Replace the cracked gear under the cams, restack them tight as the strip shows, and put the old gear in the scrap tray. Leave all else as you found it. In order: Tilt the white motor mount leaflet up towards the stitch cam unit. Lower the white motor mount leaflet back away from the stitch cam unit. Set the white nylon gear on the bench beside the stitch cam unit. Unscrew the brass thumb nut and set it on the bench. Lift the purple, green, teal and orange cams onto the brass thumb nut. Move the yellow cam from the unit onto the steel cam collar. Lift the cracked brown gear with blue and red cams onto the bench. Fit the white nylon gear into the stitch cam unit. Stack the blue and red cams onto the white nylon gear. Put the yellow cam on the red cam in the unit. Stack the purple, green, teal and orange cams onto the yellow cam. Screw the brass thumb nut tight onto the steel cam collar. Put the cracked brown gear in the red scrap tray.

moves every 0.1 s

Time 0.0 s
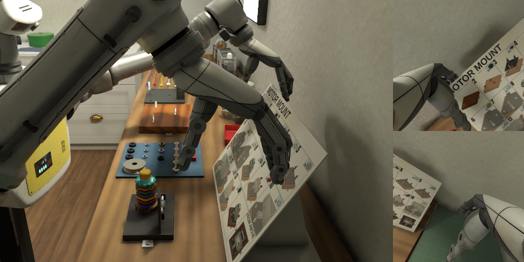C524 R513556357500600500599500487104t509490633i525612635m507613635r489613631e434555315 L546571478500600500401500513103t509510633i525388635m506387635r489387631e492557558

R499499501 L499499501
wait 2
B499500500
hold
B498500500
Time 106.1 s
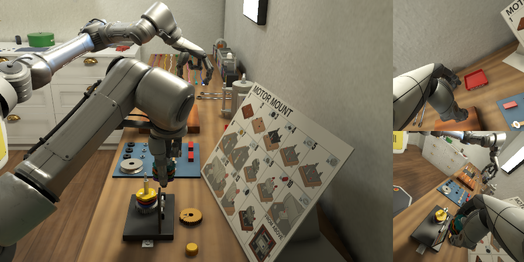C524 R483595418501600502496498600041t514521634i526578635m507579635r489545561e426580342 L501581543502600500402502480063t512489634i526410635m507409635r489457571e409554596

R466500537500501501500t501511498r500502499
R473501529t501512498
R482505518t501512498
R490509509t501512498
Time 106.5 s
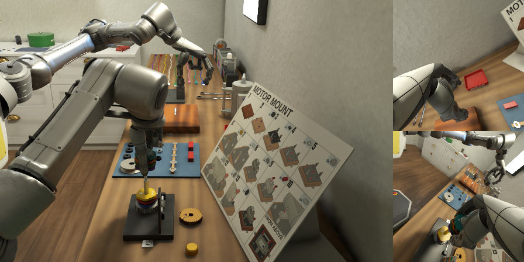C524 R474596428500600502497499600041t514521634i526578635m507579635r489547560e426580342 L501581543502600500402502480063t512489634i526410635m507409635r489457571e409554596

R496507502t501512498
R499503500501500500500t501512498
hold
hold
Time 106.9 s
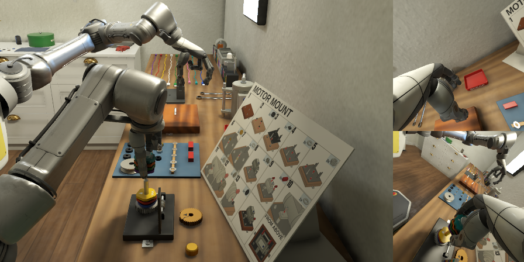C524 R473598429500600502497498600041t514521634i526578635m507579635r489547560e426582342 L501581543502600500402502480063t512489634i526410635m507409635r489457571e409554596

R498500500500498500500
R499502500500497500500
R499507499
R499512499
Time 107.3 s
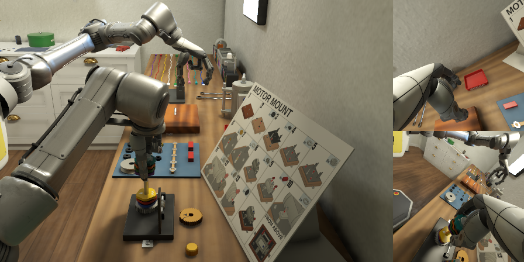C524 R473600429500600502494498600041t514521634i526578635m507579635r489547560e426583342 L501581543502600500402502480063t512489634i526410635m507409635r489457571e409554596

R499513499
R498512499
R498510499
R499507499
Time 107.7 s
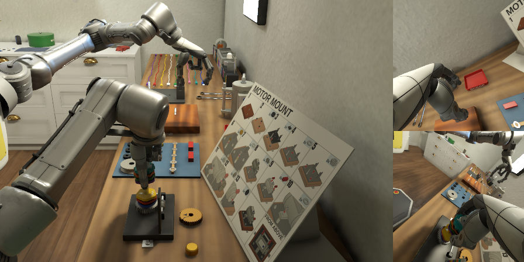C524 R473605429500600502494498600041t514521634i526578635m507579635r489547560e425586342 L501581543502600500402502480063t512489634i526410635m507409635r489457571e409554596

R499507499
R499506499
R498503499
hold
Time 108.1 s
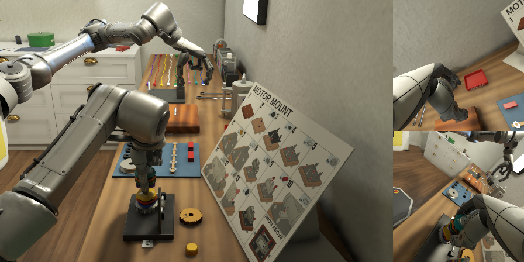C524 R473608429500600502494498600041t514521634i526578635m507579635r489547560e425588341 L501581543502600500402502480063t512489634i526410635m507409635r489457571e409554596

hold
R499502500
R499505500
R498507499
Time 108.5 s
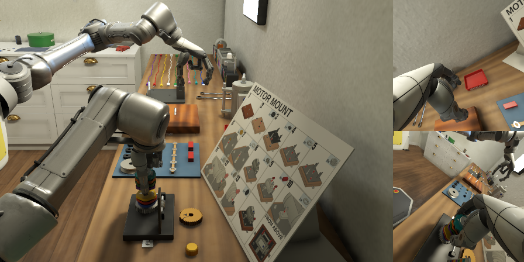C524 R473609430500600502494498600041t514521634i526578635m507579635r489547560e425589341 L501581543502600500402502480063t512489634i526410635m507409635r489457571e409554596

R498508499
R499509499
R499509499
R498505499
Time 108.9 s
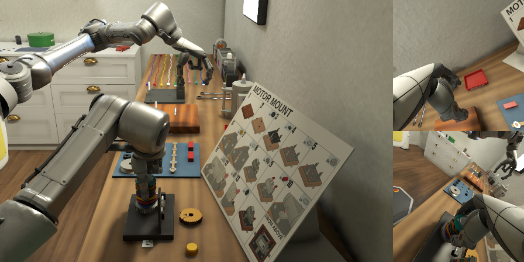C524 R473613429500600502494498600041t514521634i526578635m507579635r489547560e424591341 L501581543502600500402502480063t512489634i526410635m507409635r489457571e409554596

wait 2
Rt501509499i500496500m500496499
R499499500t500503500i500499500m500498500
Rt500499500i500501500m500501500
hold
R499499499i500501500m500501500
Rt500499500i500501500m500501500
Rt500497500i500503500m500503500
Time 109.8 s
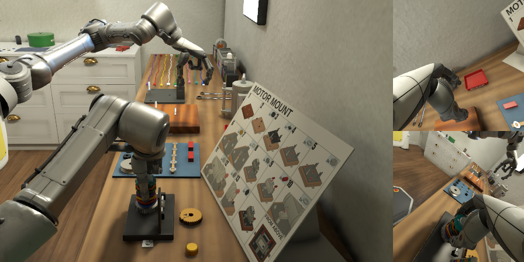C524 R473613429500600502494498600045t513519634i526580636m507581635r489547560e424591341 L501581543502600500402502480063t512489634i526410635m507409635r489457571e409554596

Rt499493500i500507500m500507500r500498503
Rt499495500i500507500r500497507
R498497499r500497507
R498489499r500498507
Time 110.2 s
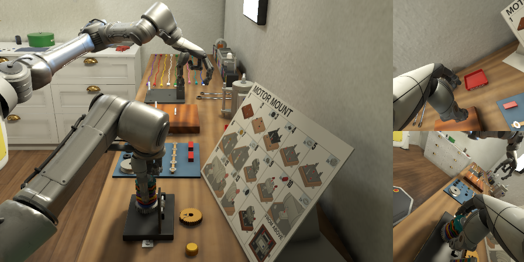C524 R473613429500600502494498600057t513514634i526587636m507588635r489544567e424591341 L501581543502600500402502480063t512489634i526410635m507409635r489457571e409554596

R499479499r500499505
R500468499
R501461497
R507465490
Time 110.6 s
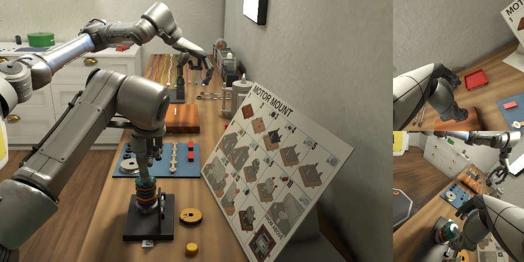C524 R474599429500600502494498600058t512513634i526587636m507588635r489543571e426584342 L501581543502600500402502480063t512489634i526410635m507409635r489457571e409554596

R515477480
R527488467e499489498
R537497457500501500500
R541502452500502499500
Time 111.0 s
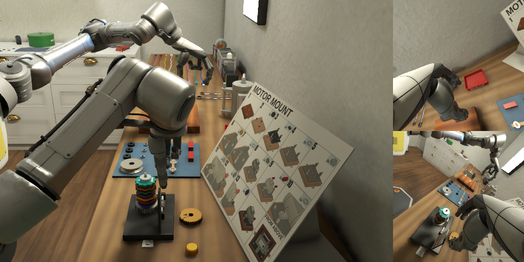C524 R487595414499600503495497600058t512514634i526587636m507588635r489543571e426579342 L501581543503600500402503480063t512489634i526410635m507409635r489457571e409554596

R541506452
R534518460
R524531471499501500500
R513542483
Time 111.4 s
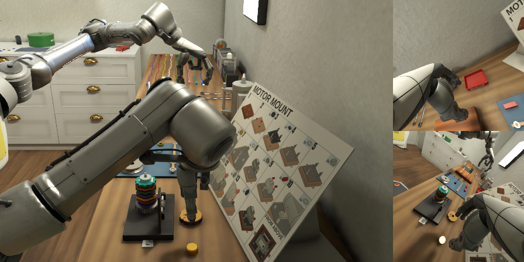C524 R499602400499600503496497600058t512514634i526587636m507588635r489543571e427580344 L501581543503600500402503480063t512489634i526410635m507409635r489457571e409554596

R505545493
R500538498
R499525499e497512499
R499512499
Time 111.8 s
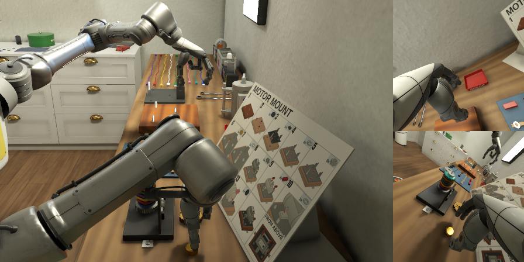C524 R501619398500600503497497600058t512514634i526587636m507588635r489543571e426588344 L501581543502600500402502480063t512489634i526410635m507409635r489457571e409554596

hold
hold
hold
R498506500t501504500i500496500m500497500
R498513500t501507500i500493500m500493500
